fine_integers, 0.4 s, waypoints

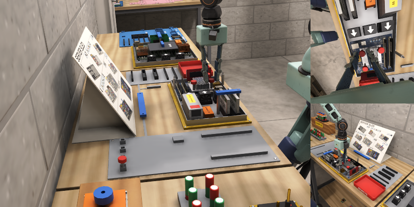R 334 -211 75, 0 0 -100, 100 7 0, 29. Base. Camera 637 1000 511, -7 -92 -40, -99 10 -6
33424,-21064,7514,21366,22997,9,2855,0,0,0

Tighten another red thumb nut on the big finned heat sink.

33466,-21007,7509,23513,20788,-68,1252,4,-15,0
